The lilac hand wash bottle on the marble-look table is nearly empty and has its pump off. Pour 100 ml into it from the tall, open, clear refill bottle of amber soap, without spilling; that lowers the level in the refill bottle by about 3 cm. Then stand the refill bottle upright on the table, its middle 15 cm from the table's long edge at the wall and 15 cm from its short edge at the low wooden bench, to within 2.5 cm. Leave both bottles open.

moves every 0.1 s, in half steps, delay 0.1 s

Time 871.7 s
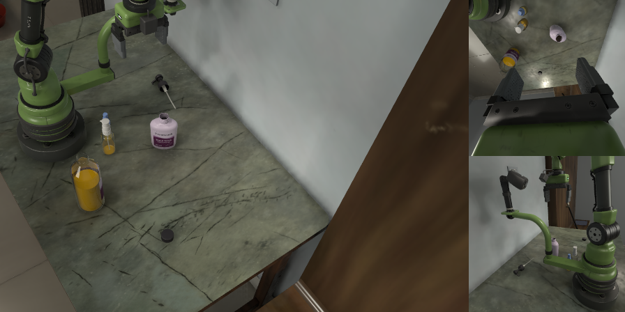C551 R469682476500600500581500558094

hold
R499506491502504503500
R497518480508510509500
R495530465515518517500
R493538455520524521500
R489542448523528521500
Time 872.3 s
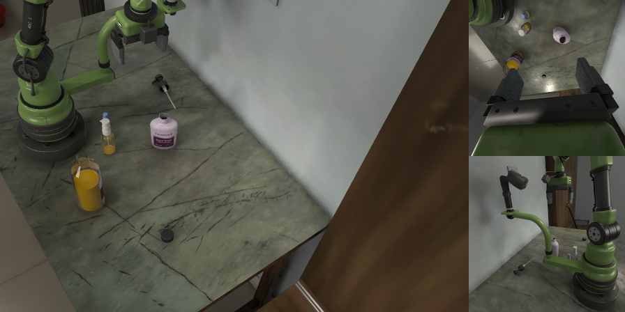C551 R469686472494600506585502553094

R486542447524530520500
R483540447528532518500
R483538450528532515500
R481536451530532514500
R480534453531534511500
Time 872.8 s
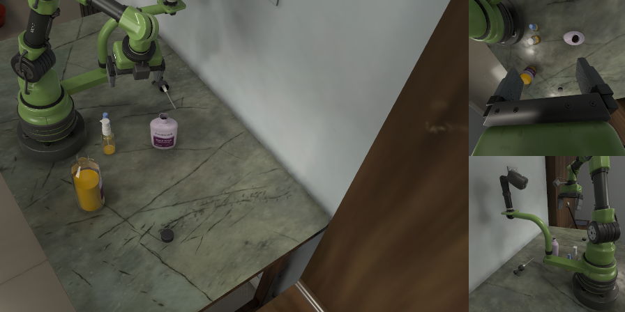C551 R466694460484594529594507533094

R480532453531534509500
R479530454529534505500
R477528456528534504500
R476526458529534501500
R476524458529534501500
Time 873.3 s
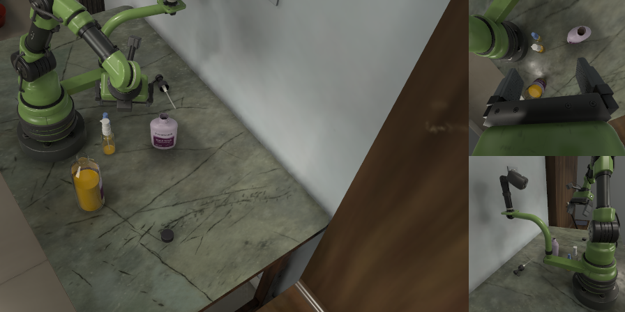C551 R461701450489584553599507509094

R476524458529534498500
R475522459527536495500
R476522461526536493500
R474520462526536493500
R474518462525536491500
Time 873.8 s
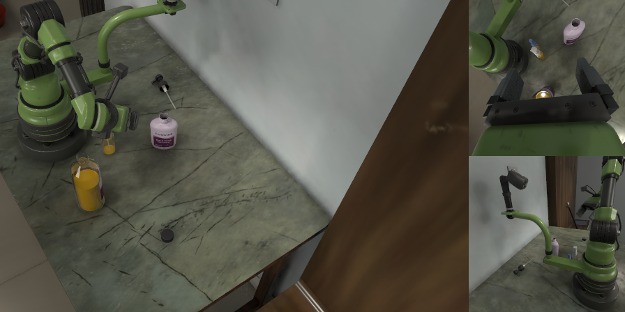C551 R456706441508570571598505483094

R471516461524538490500
R471516461523538488500
R471516461520538487500
R469516463519538486500
R468514464519538486500
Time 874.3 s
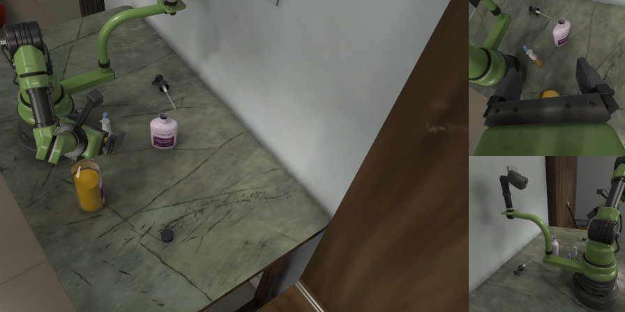C551 R450710433535554576590503457094

R468514464519540486500
R468512464517538485500
R467512466514538484500
R470510471510532486500
R476508477508526490500
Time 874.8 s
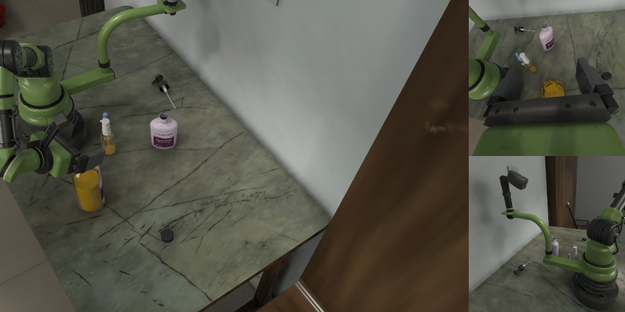C551 R443713425562539568574500433094

R483506485506516494500
R490504492502510496500
R495502496
hold
hold
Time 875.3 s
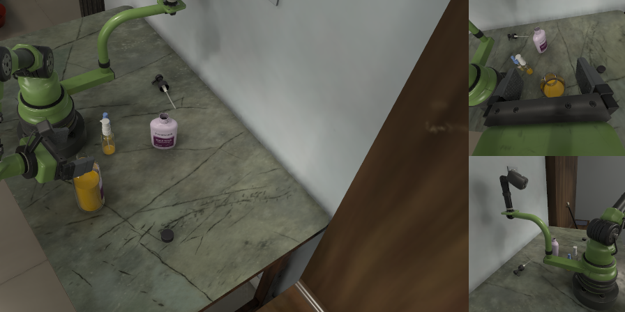C551 R440714422570534562566500425094

hold
R502528499
R503558501
R507582503
R508588505
R510584508
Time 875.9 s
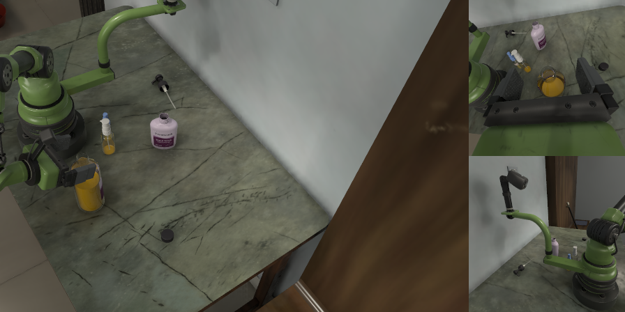C551 R440721422570534563567500425094

R511576510
R511566510
R511554510
R507536507
R505520504
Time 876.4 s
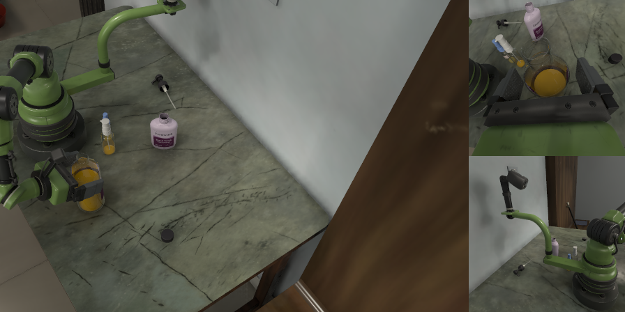C551 R443737424570534563567500426094

hold
hold
hold
R500500500500500500460
R500500500500500500460
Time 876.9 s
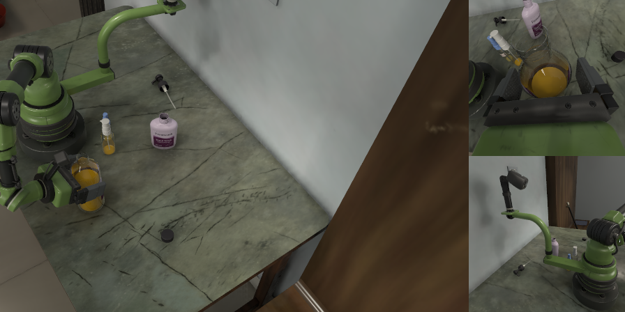C551 R443740425570534562567500425094

R500500500500500500460
R500500500500500500460
R501496502500500500490
R509476506500500500490
R520452513500498500490
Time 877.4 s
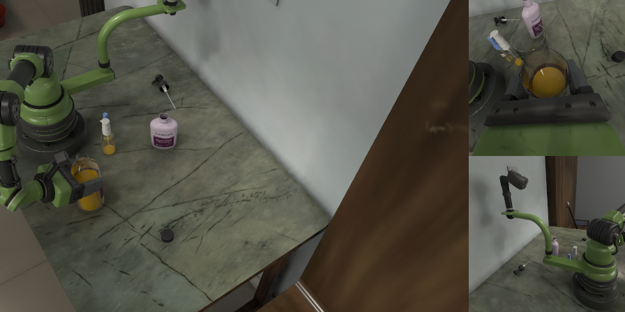C551 R443740425570534562567500425064

R542434526500496500490
R565428540502492499500
R582434552502490499500
R593444558502490499500
R599458563496490498500
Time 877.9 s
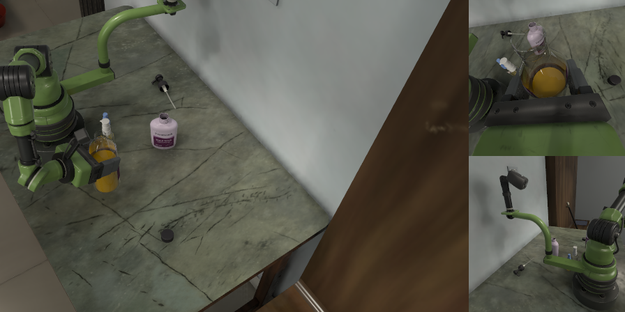C551 R455727432567534566570500429064

R601472564491490494500
R603486563484490489500
R601498559475490483500
R593506555468490480500
R586512550465492477500
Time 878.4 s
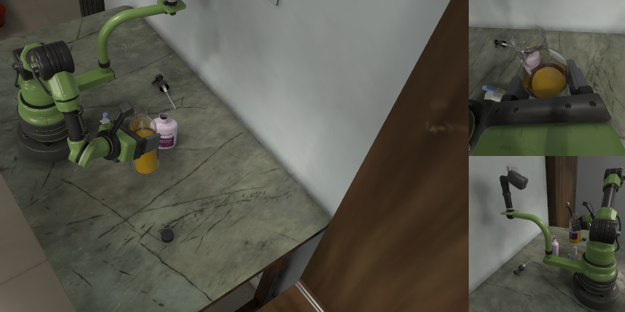C551 R477723446564537567575487435063

R577516544464492476500
R572520540462492474500
R564522535465494475500
R558522532468494475500
R546520525473496479500
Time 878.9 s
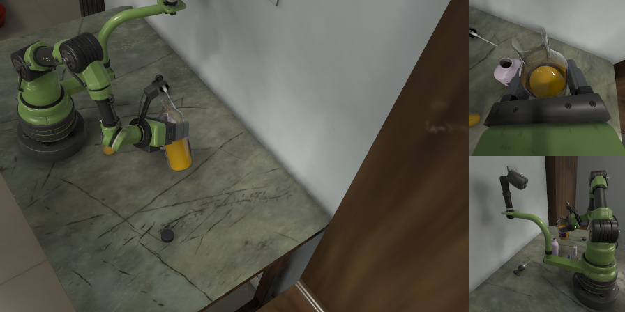C551 R493727456568541561573458447064

R536516520479496485500
R524510511486498490500
R512506504
R504502500496500498500
hold
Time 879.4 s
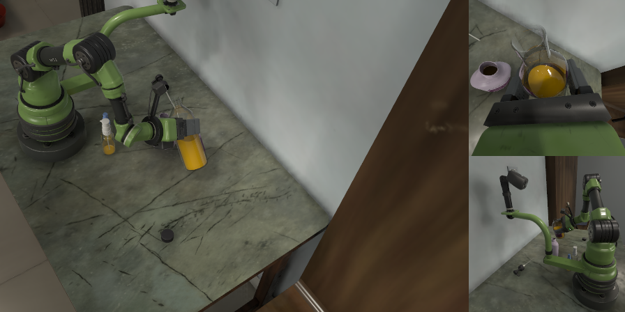C551 R499730460570542557570445454064

hold
R500498500499500498500
hold
hold
hold
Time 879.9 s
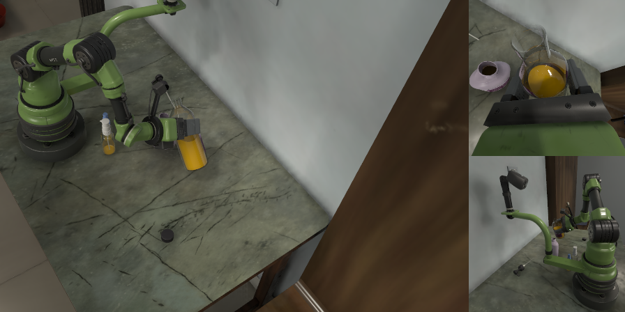C551 R499730460571542557570445454064

R497502502491500494500
R494506506484500486500
R491508513476500480500
R486510516471498476500
R486512516467498474500
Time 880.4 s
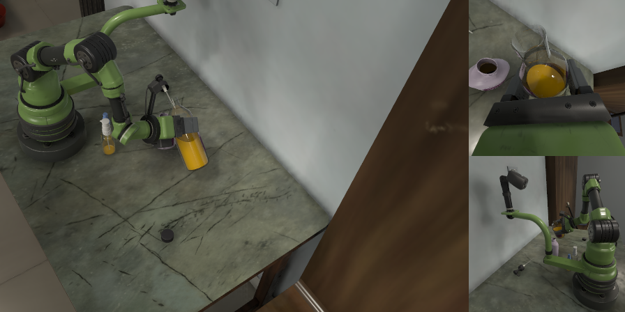C551 R498731461574541553565435460064

R489512512466498472500
R494512509464498473500
R496512505464498473500
R498512501464498473500
R501510497464500473500
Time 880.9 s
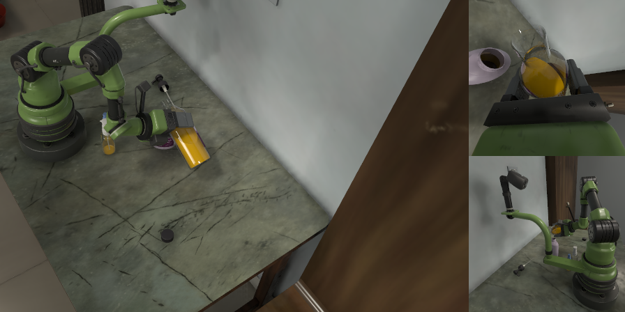C551 R497734463582537544549415480064

R504508495464500473500
R504506495464500473500
R504502495464500473500
R502500496467500474500
R502496496472500478500
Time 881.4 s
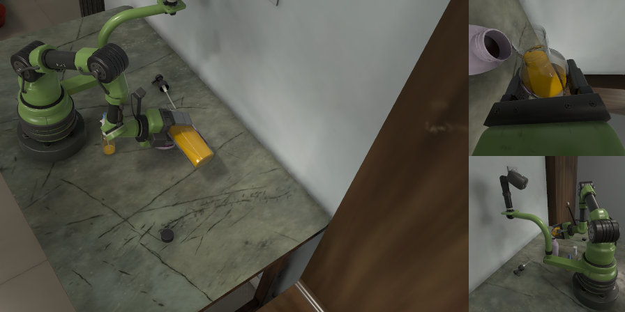C551 R497735462589530535530405503064

R501494497478500483500
R502494499486500490500
hold
hold
hold
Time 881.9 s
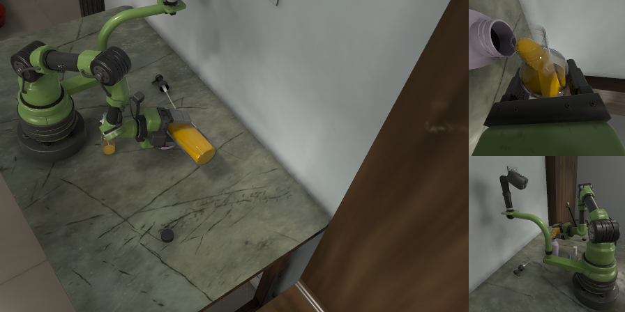C551 R498735462592525532521403515064

hold
hold
R500498500497500499500
hold
R500498500498500497500
